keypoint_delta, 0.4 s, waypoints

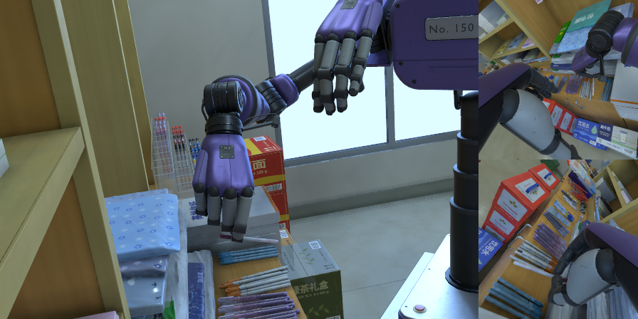R -78 556 1097, -15 99 -1, 8 0 -100, 0, tips 28 67 196, 31 95 199, 11 79 109, -18 75 98, -39 73 89. L 214 272 1227, 0 100 0, 58 0 81, 168, tips 26 19 216, 37 -182 218, 7 -183 219, -22 -184 213, -49 -181 180. Camera 1451, -4 32 95, 99 12 0

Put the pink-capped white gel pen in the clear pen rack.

R535423532452488491454488491t502512495i503488493m500500501r499501500l501500500 L500499501500500501500500501
